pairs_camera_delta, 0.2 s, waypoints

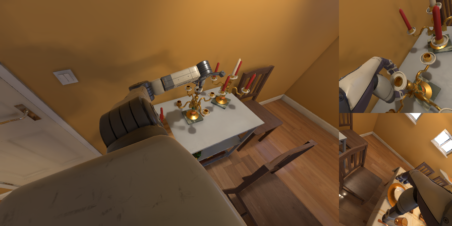R 546 364 68, 1 63 78, 90 -34 27, 96, tips 15 -12 123, 21 106 124, 4 106 125, -13 107 122, -28 104 102. L 194 -164 813, 0 64 77, -10 76 -64, 50, tips 15 -14 124, 24 -79 125, 7 -80 125, -10 -43 56, -22 -42 51. Base. Head 66 50. Camera 1601, 0 -64 -77

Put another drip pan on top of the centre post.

R: position x=+0 y=+0 z=+0 | L: position x=+0 y=+1 z=+2 grip=-15 thumb thumb_x=+1 thumb_y=-14 thumb_z=-2 index index_x=-1 index_y=+7 index_z=-1 middle middle_x=+0 middle_y=+9 middle_z=-2 ring ring_x=+0 ring_y=+0 ring_z=+0 little little_x=+0 little_y=+0 little_z=+0 | base forward=+0 left=+0 turn_left=+0.0 | head pan=-0.1 tilt=+0.0
